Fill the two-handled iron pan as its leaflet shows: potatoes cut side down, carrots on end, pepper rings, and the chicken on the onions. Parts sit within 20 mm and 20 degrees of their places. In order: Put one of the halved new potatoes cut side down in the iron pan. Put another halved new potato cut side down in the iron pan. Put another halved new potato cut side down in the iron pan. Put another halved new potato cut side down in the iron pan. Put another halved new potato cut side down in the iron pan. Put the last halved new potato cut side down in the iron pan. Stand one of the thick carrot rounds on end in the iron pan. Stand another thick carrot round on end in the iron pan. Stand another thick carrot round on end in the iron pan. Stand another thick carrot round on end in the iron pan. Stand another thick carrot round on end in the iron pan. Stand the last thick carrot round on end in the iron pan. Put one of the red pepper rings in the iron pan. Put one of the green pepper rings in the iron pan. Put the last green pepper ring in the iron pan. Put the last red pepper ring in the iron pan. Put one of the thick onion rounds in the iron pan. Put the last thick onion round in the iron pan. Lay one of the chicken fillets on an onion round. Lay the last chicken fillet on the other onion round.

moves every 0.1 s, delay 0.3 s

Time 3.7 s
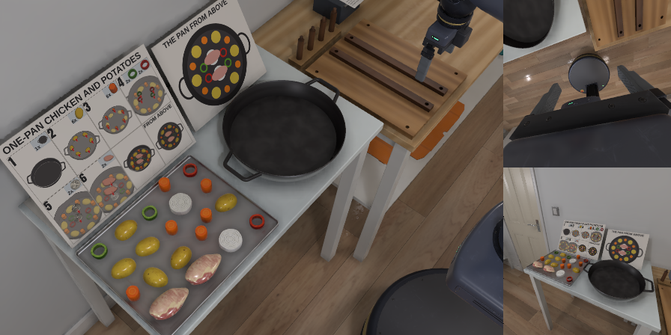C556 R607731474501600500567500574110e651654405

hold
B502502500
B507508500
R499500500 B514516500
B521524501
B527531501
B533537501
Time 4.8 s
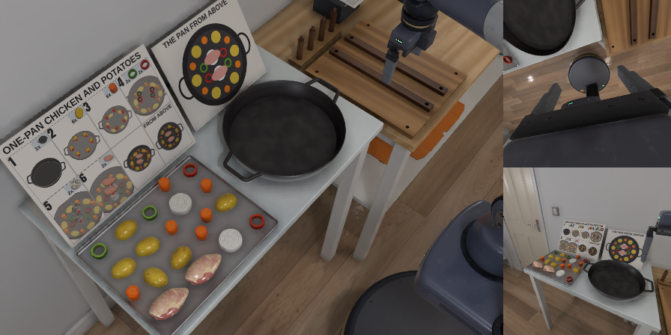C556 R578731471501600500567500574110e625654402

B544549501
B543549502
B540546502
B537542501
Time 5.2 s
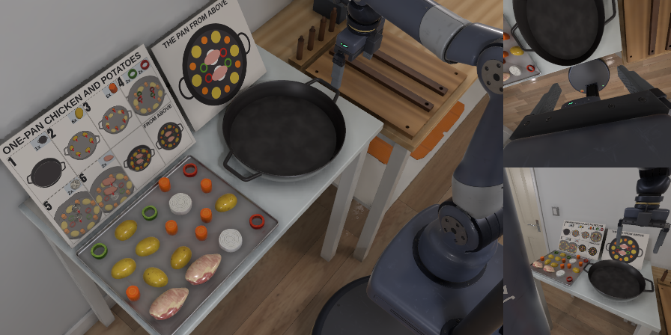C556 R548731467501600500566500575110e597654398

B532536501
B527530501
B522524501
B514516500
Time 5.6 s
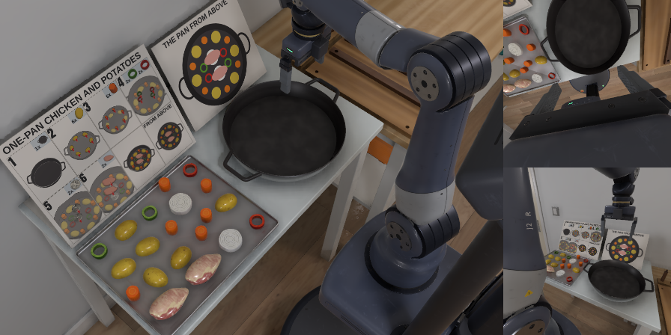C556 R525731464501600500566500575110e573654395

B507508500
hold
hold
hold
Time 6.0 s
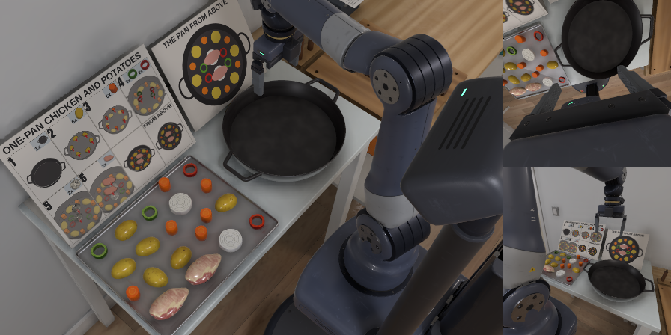C556 R517731463501600500566499575110e562654394

hold
R494504492
R487508482500499501460
R479513470500498501460
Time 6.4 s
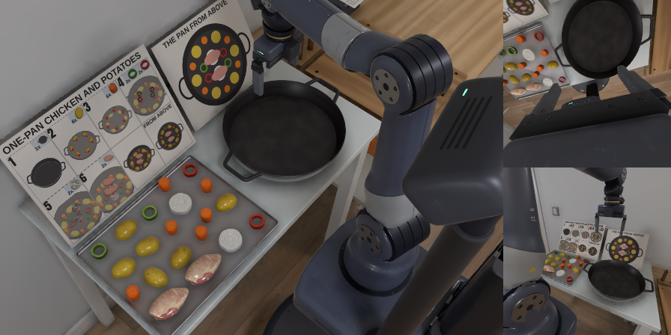C556 R517731463501600500566500575110e562654394

R472517462500498500460
R469519458500497500461
R469519458500497501500
R470519458500497501500
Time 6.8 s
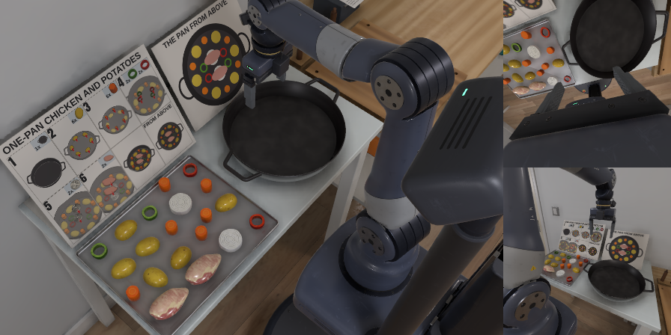C556 R506737449501600500564499577082e562653390

R469520458499496500500
R469520458499496500500
R468520458499497501500
R469519458499497501500
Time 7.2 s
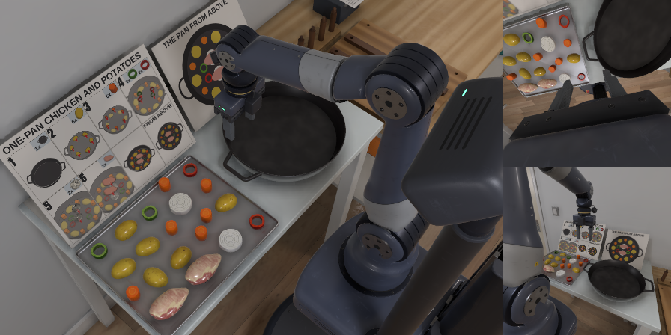C556 R492746431501600500560499580057e558654388

R469520458499496500500
R469519458500496500500
R468519458500497501500
R468520458499497501500
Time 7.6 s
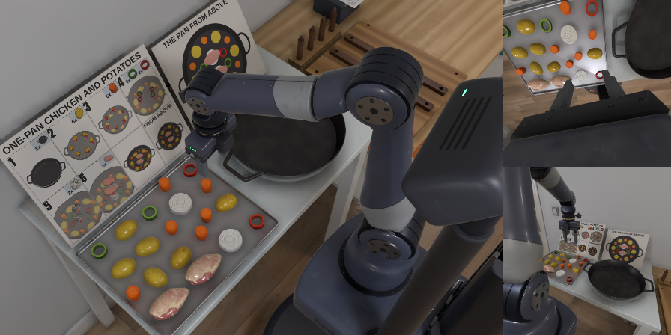C556 R480754415501600500556500583057e549655387

R469520458499496501500
R469520458499496501500
R469522459500497500500
R471528462500497500500
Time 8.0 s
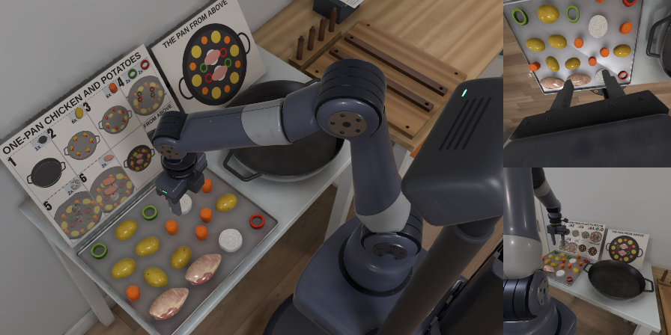C556 R464764394500600500551500586057e537659384

R474533465499496501500
R481539474499497501500
R487543483499498501500
R494534492
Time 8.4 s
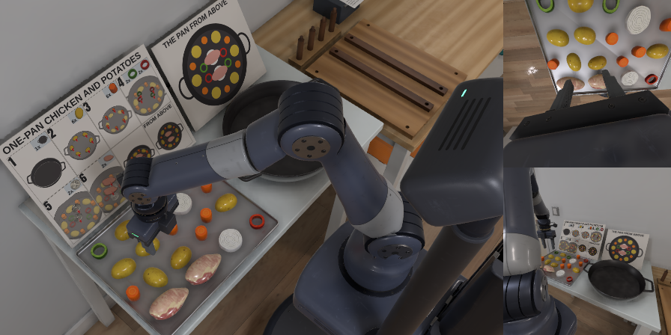C556 R452777378500600500546500589057e522667378

R499522498500499501500
R501510501
hold
hold
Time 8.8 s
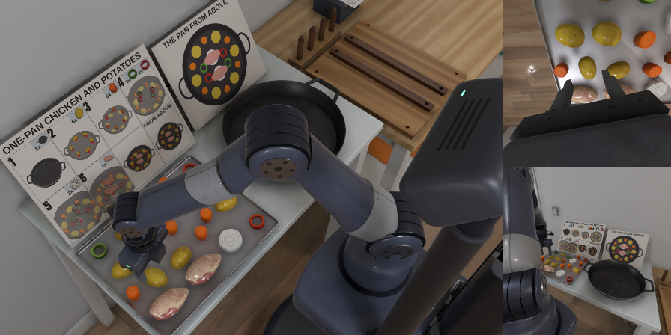C556 R449790375500600500545500589057e513675376

hold
hold
R501499500
R501498500
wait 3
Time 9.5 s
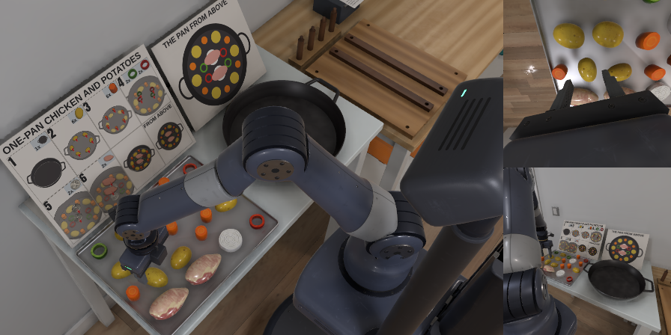C556 R449790375500600500545500590057e512675376

R502508501
R503516501
R503523501
R502524501
R501518500
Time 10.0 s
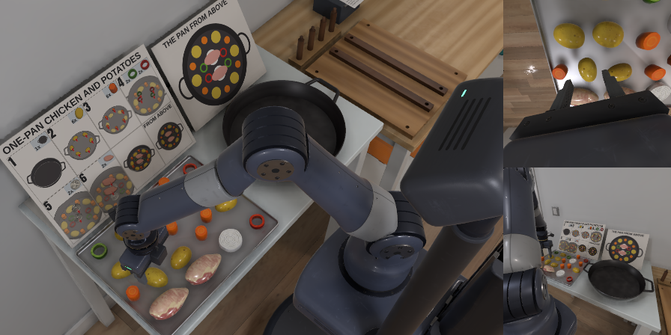C556 R449793375500600500545500590057e511676376

R501511500
R501505500500499500500
hold
hold
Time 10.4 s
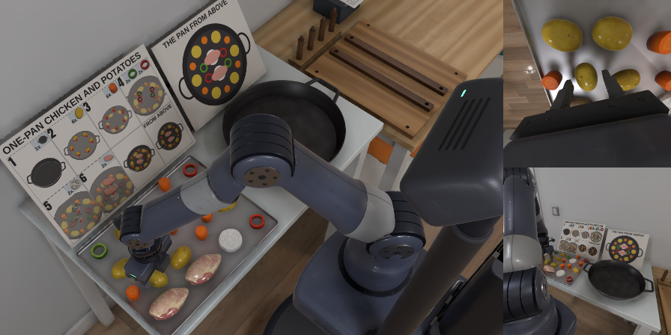C556 R449802375500600500545500590057e507680376

R501499500500500500497
hold
R501499501500500500497
hold
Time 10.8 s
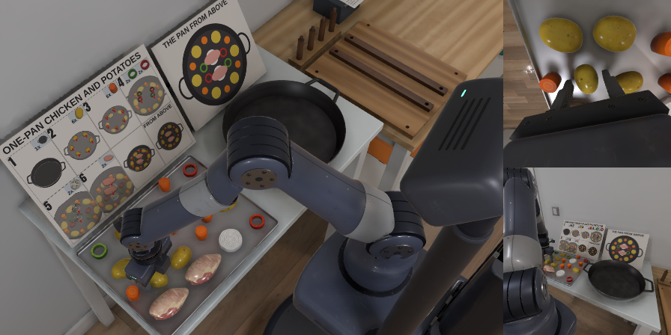C556 R450803375500600500544500590054e506681376

R501499500500500500497
R501499500
R501499500500500500497
hold
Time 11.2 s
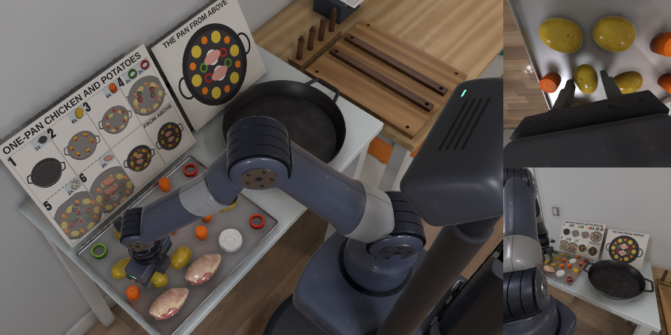C556 R450803375500600500544500590048e506681376

R501499500500500500497
hold
R501499500500500500497
hold
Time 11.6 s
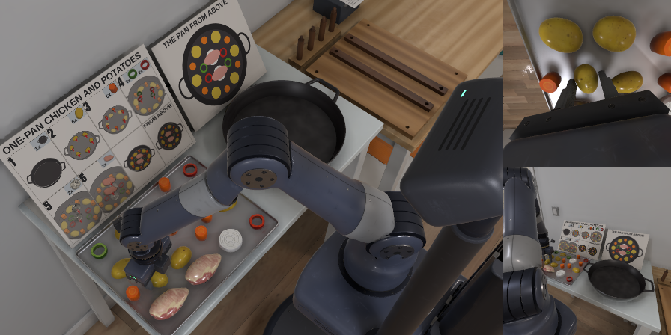C556 R450802375500600500544500590042e506681376

R501498501500500501497
R501490501500500501497
R501480500500500500497
R501471500500500500497
R501467500
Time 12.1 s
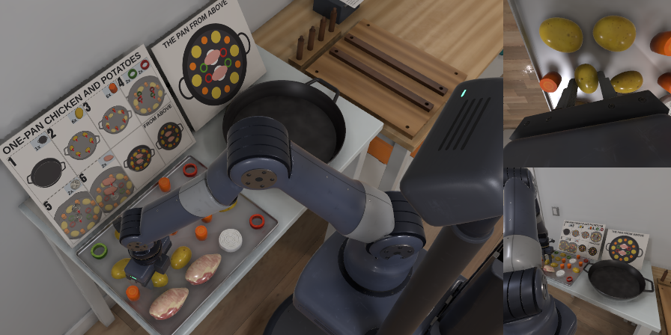C556 R450801375500600500544500590041e507680376

R501478500
hold
R501500501499500500497
hold
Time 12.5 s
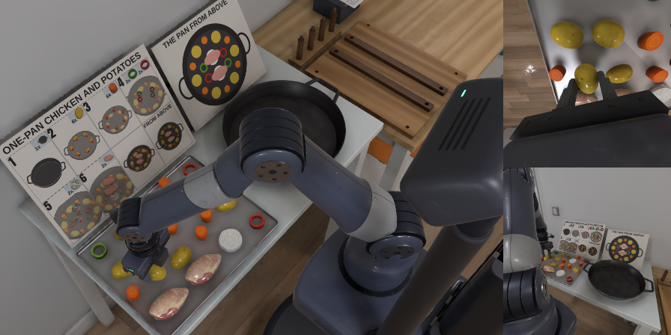C556 R449790375500600500544500590041e513674376

hold
R504491504
R508484511501501500500
R518483525501503500500
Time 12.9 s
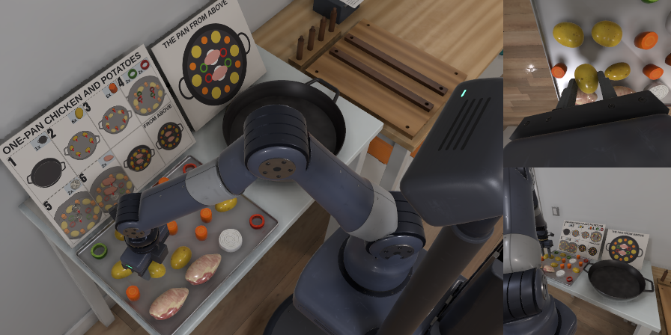C556 R450790375500600500544501590041e513674376

R526486536500504499500
R530491542500504500500
R531495543500504500500
R531498544500505500500
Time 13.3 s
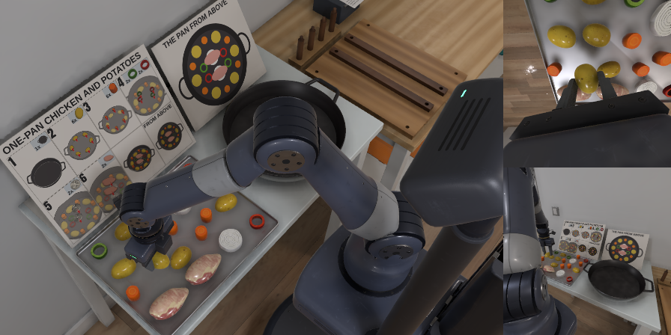C556 R456783385500600500547500588041e520669381

R531499544500505500500
R531499544501504500500
R531499544501504499500
R531499544500505499500
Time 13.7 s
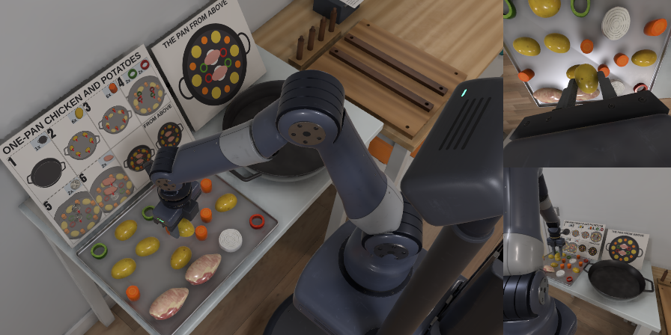C556 R468782401500600500552500585041e529664389

R531500544500505500500
R531499544501505500500
R531499544501505500500
R531500543501505500500
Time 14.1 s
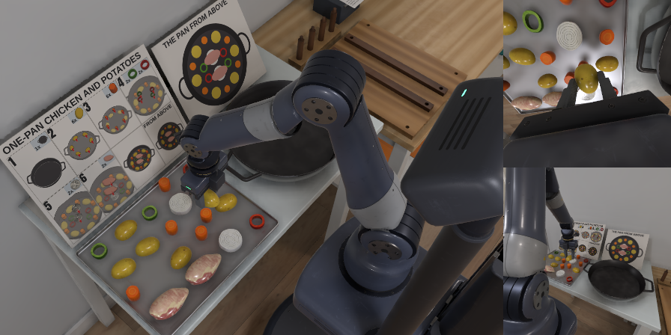C556 R482782420500600499558500581041e536662397

R531500544501504499500
R531503544500504499500
R529509542500504500500
R524521535501503500500
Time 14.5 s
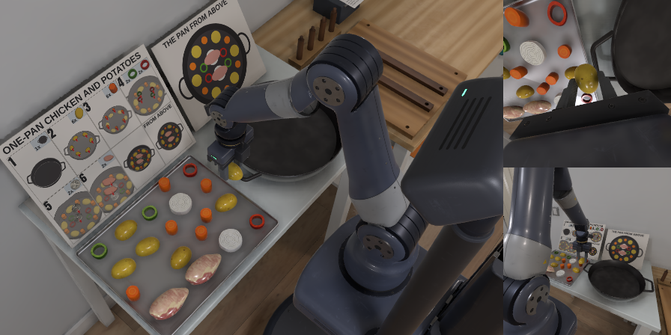C556 R496782439500600500564500577041e542662404

R519532527
R510535514
R503532505
R500523500
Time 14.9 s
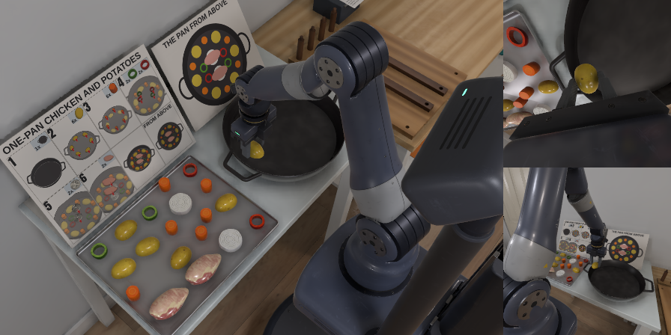C556 R508791457500600500568500574041e542666416

R500513500500501500508
R501505499
hold
hold
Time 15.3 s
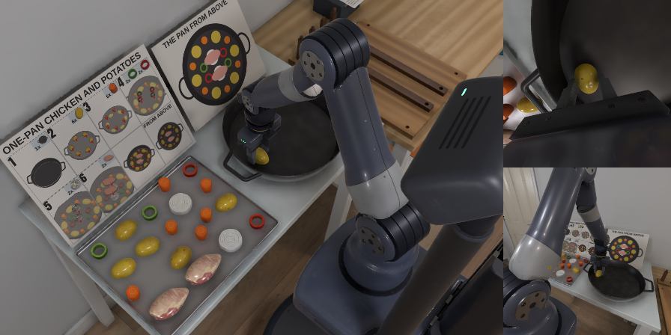C556 R509801458500600500568500573043e537672422

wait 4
R500500499
hold
hold
hold
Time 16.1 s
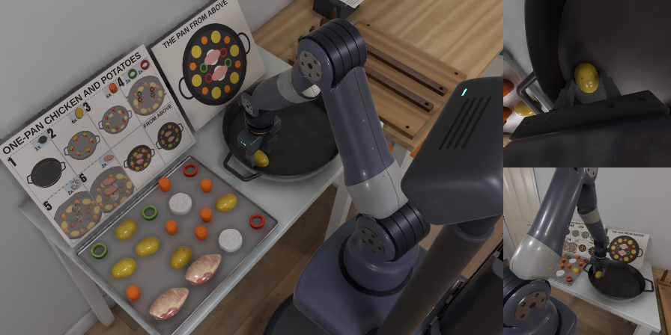C556 R509802458500600500568500573049e537672422

R501490500
R501480499500499500500
R498468495501496500500
R494462489500490500508
R490468482500480500500
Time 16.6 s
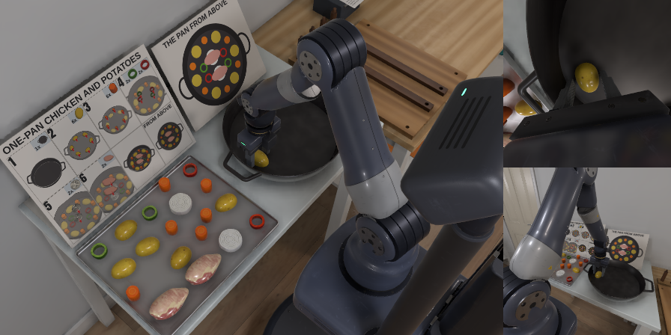C556 R509798458500600500568500574049e539670420

R487481477500471500500
R486490473500467500500
R485495472500466500500
R484498472500466500500
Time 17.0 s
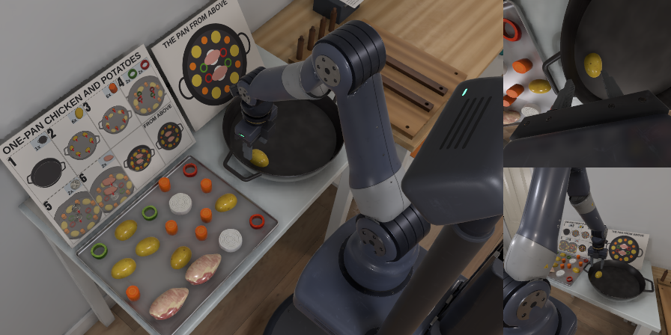C556 R504785451500600501544499590057e543663410

R484500471499467500500
R484501471499467500500
R484503472500467500500
R484506473500466500500
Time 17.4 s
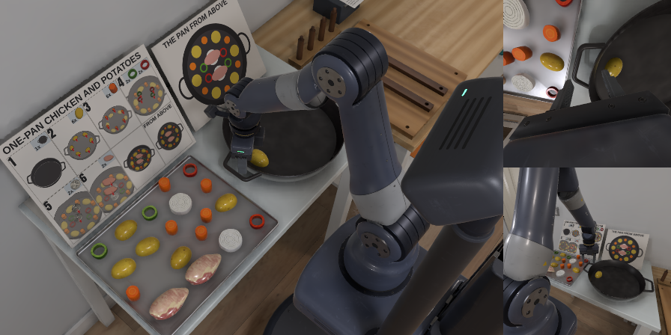C556 R497784438500600500494500600057e541661403

R486510475500469500500
R491512483500479501500
R496512491499489501500
R499507497499495500500
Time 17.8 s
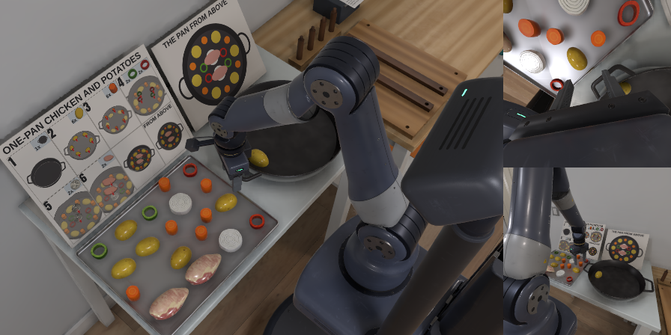C556 R490787427501600501447500585057e536662399

R500502499
hold
hold
R501508501500501500500
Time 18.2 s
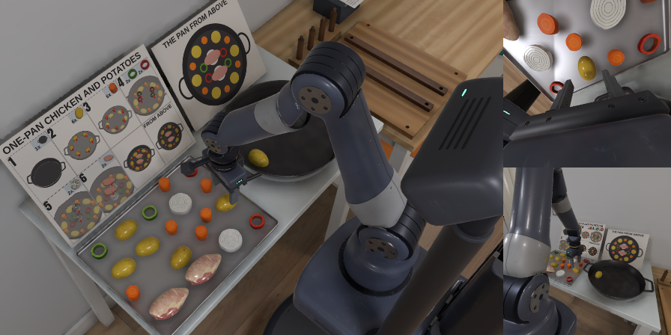C556 R488790424500600500438500578057e533664400

R501517501500502500500
R501523500
R501524500500501501500
R501519500
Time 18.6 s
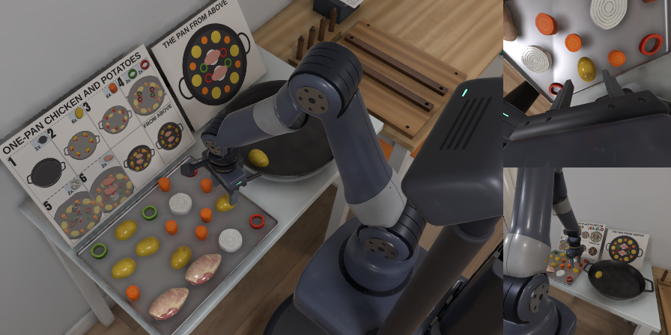C556 R489794424501600500439500579057e531666401

R500511500
R501505500
hold
hold
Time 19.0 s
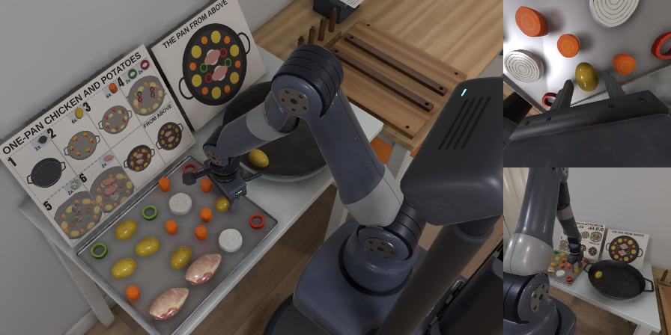C556 R489802424500600500440500580057e525670404

R500499500500500500497
hold
R501499500500500500497
R501499500500500500497
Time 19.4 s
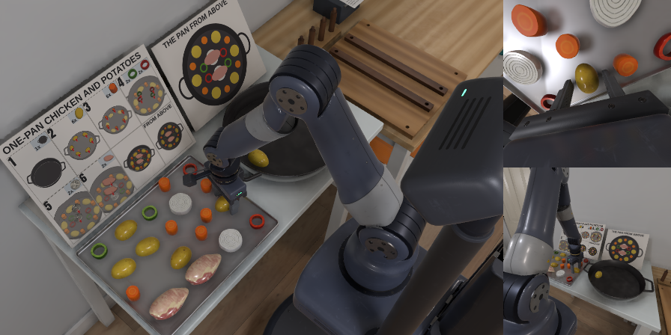C556 R488803424500600500440500580054e525670404

R501500500500500500497
R501500500500500500497
R501499500500500500497
R501499500500500500497
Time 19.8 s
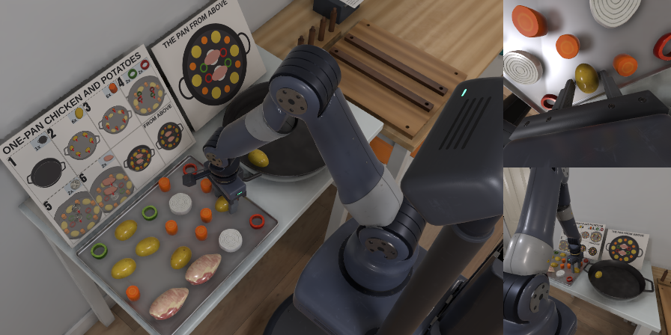C556 R489803424500600500440500580048e525670404

R501500500500500500497
R501500500500500500497
R500499500500500500497
R500499500500500500497
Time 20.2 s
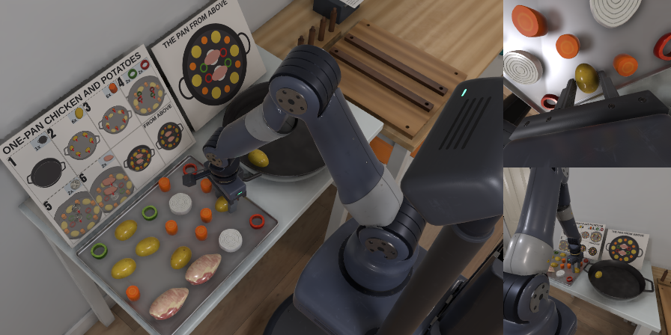C556 R489803424500600500440500580043e525670404

R501499500500500501497
R501500500500500501497
R501498500500500500497
R501490500500500500497
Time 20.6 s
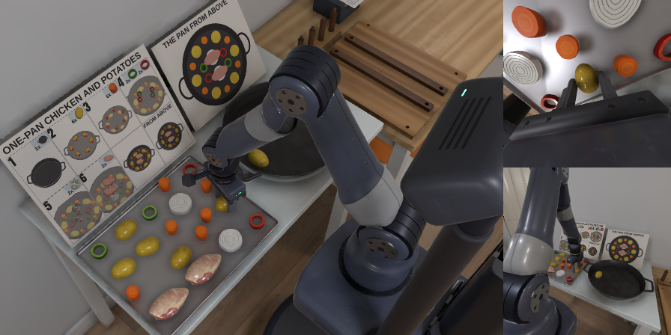C556 R488803424500600500440500580041e525670404

R501480500
R501471500
R501468500
R501479500
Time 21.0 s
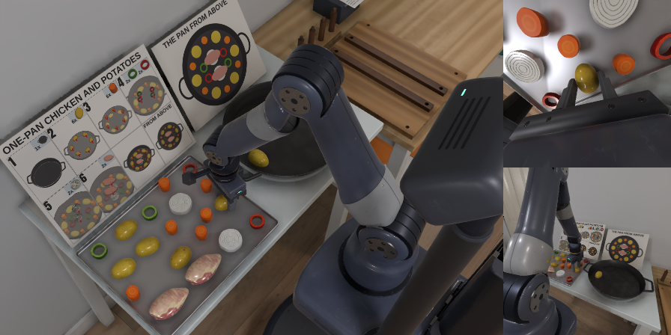C556 R489798424500600500440500580041e528668403

hold
hold
hold
R503491506
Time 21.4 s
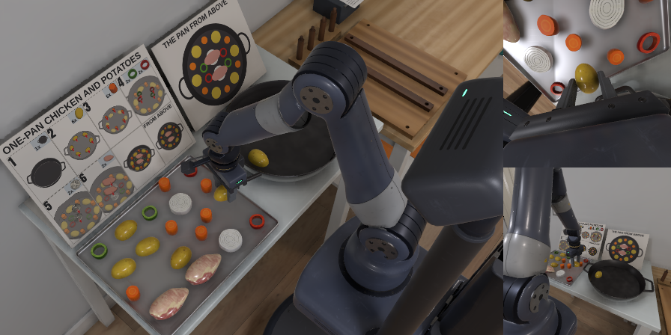C556 R489790424500600500440500580041e534663399

R506483514500502500500
R511483529500504500500
R516487543500506500500
R518491551500507500500
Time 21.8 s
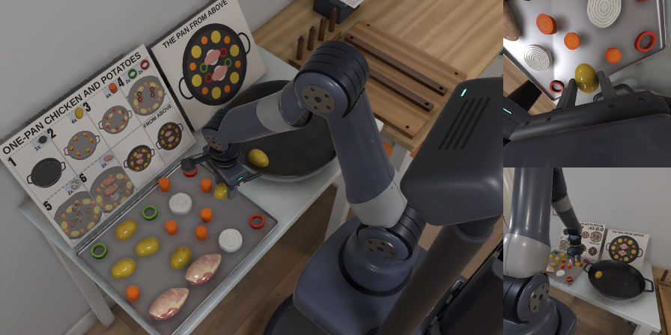C556 R490786427500600500441500581041e536662399

R519495551500507499500
R520498552500507499500
R520500552501507500500
R519500552501507500500
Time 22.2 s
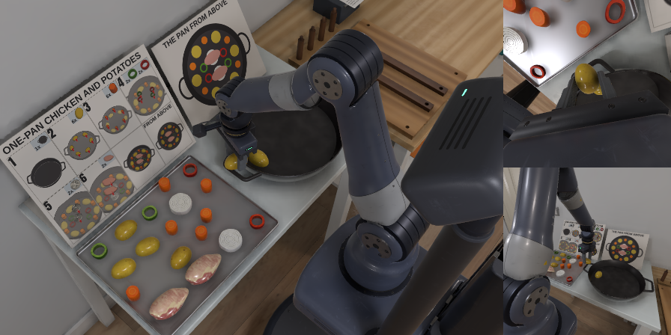C556 R498782450500600499450501587041e541663408

R519500551501507500500
R519500552501507500500
R519500552500507500500
R519502552500507500500
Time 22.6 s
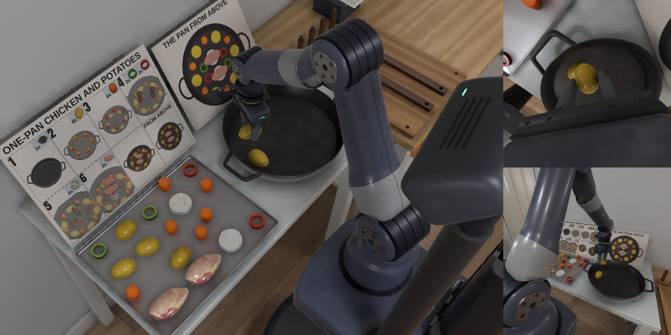C556 R506782470500600500458500591041e543667419

R518507550501507500500
R516519543501505500500
R512531532501503499500
R507535518
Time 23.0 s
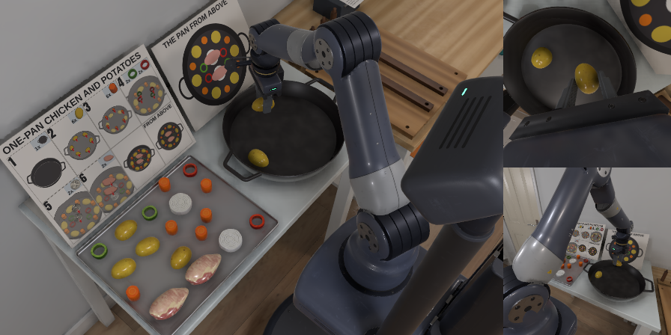C556 R514784493500600500469500595041e545675432

R502533505501500500497
R501524500
R500514499500500500508
R500506499
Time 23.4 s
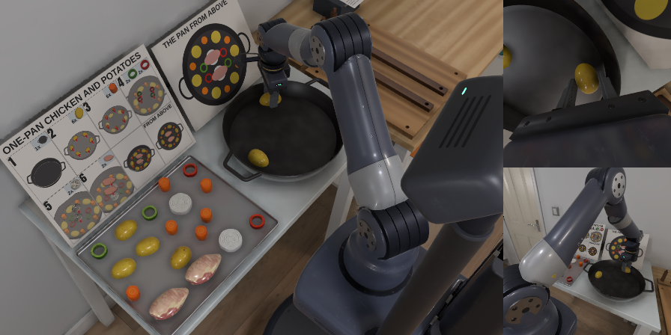C556 R517800502500600500471500596041e544686442

hold
hold
hold
hold
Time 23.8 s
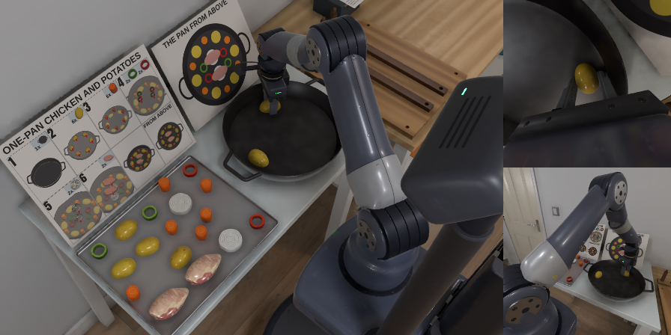C556 R517802502501600500471501596047e543688444

R501499499
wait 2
R500490499
R500478498
R497466493
R492460485500499501508
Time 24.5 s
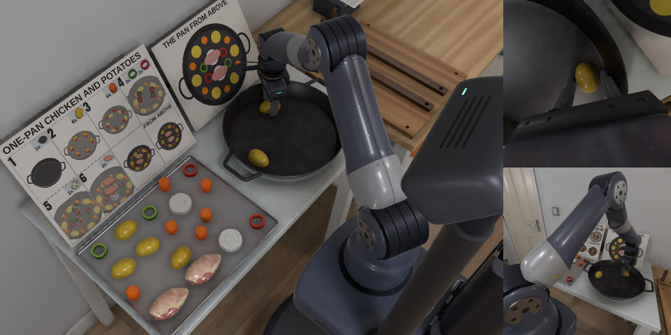C556 R517799502500600500471500596049e543687443

R483467473
R476480462500498500500
R472491457500497499500
R471497456500497500500
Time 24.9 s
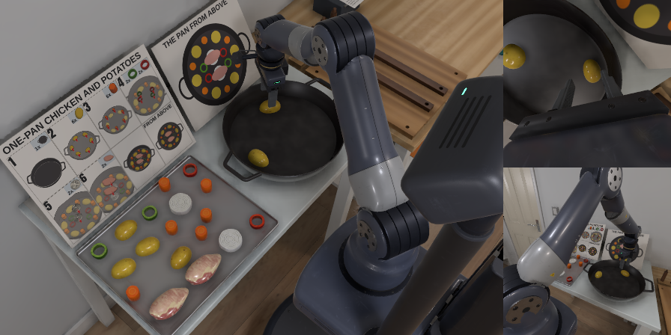C556 R512785494500600500470500595057e544677434

R471500455500497500500
R471499455500497500500
R472499456499497501500
R472499457499497501500
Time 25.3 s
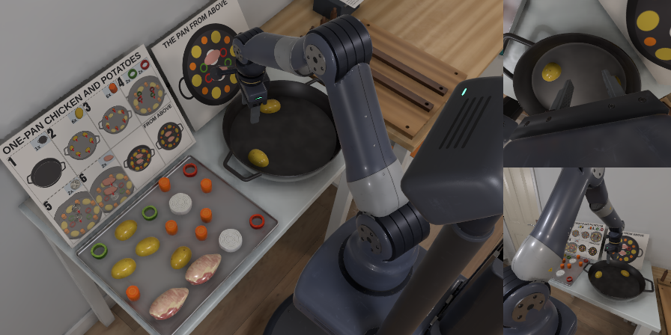C556 R498784475500600501465499594057e539672423

R472500457499497500500
R471500456500496500500
R472500455500496500500
R472499455499497500500
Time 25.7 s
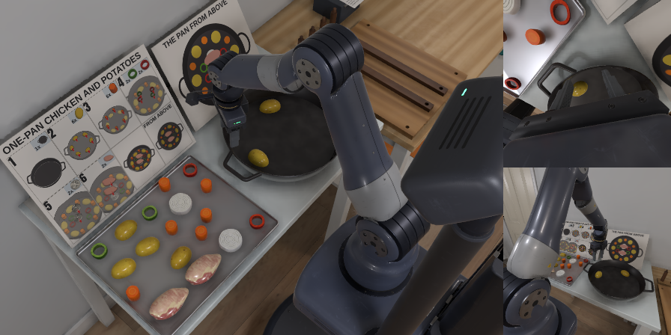C556 R485784456500600500461500592057e534669414

R472499456499497501500
R472500457500497501500
R471499456500497500500
R471499456499497500500
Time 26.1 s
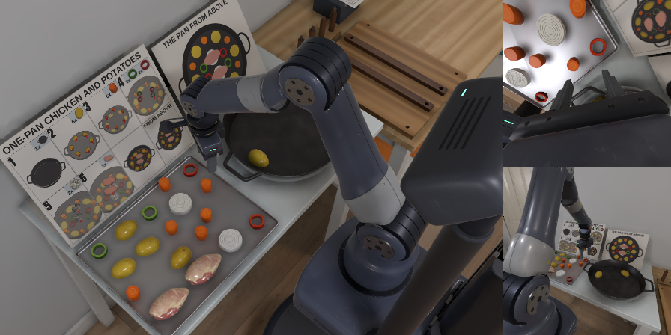C556 R474784439500600501457500590057e528669405

R472500456499497500500
R472500457499497501500
R472501456500497501500
R473503457500497500500
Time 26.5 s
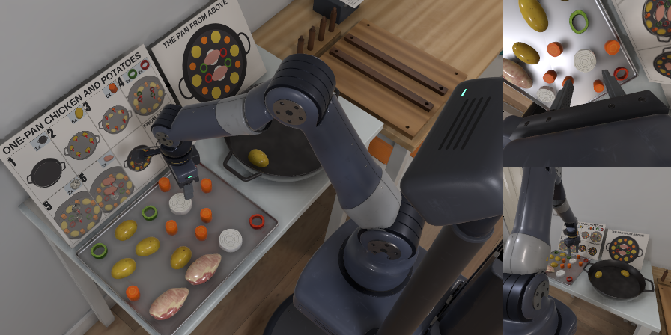C556 R459784417500600501452500588057e521670397

R474506459499497500500
R477510465499498501500
R485512476
R493511488500499500500
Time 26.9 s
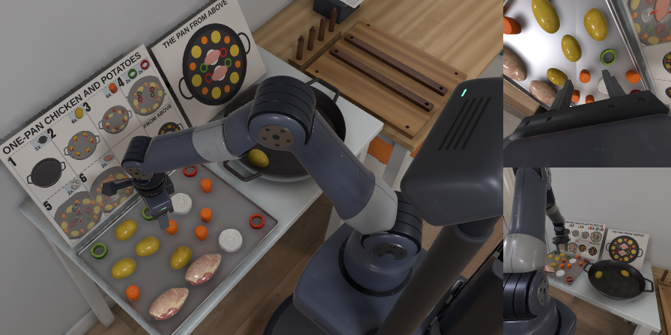C556 R446786399500600500448500586057e513675389

R498507497
hold
R501499500
hold
